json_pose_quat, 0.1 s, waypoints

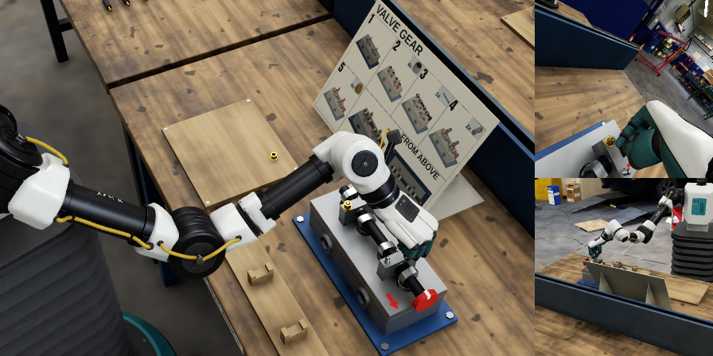R 545 -547 143, 1 -10 -100, 33 -94 10, 0, tips 8 49 117, 19 41 119, 7 45 64, -10 43 57, -22 42 51. Base. Camera -105 -947 1197, 40 50 -76, 78 -62 0
{"arm": {"position": [0.545, -0.547, 0.143], "rotation": [0.049, 0.985, 0.167, -0.002], "gripper": 0.000, "thumb": [0.008, 0.049, 0.117], "index": [0.019, 0.041, 0.119], "middle": [0.007, 0.045, 0.064], "ring": [-0.010, 0.043, 0.057], "little": [-0.022, 0.042, 0.051]}, "base": [0.000, 0.000, 0.000]}

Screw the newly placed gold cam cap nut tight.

{"arm": {"position": [0.546, -0.547, 0.143], "rotation": [0.048, 0.984, 0.170, 0.000], "gripper": 0.010, "thumb": [0.007, 0.027, 0.121], "index": [0.020, 0.069, 0.127], "middle": [0.007, 0.044, 0.074], "ring": [-0.010, 0.041, 0.063], "little": [-0.021, 0.040, 0.058]}, "base": [0.000, 0.000, 0.001]}
